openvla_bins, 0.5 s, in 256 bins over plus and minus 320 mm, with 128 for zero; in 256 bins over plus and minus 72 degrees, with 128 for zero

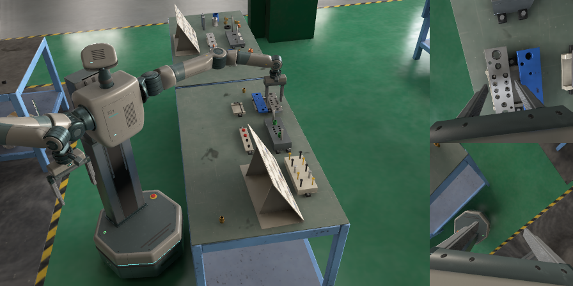R -525 185 1480, 5 77 63, -68 49 -55, 128. L 365 -265 2390, 5 77 63, -99 11 -5, 77. Base. Camera 1360, -5 -77 -63

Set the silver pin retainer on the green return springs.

128 128 128 128 128 128 255 128 129 129 128 128 128 152 128 128 128
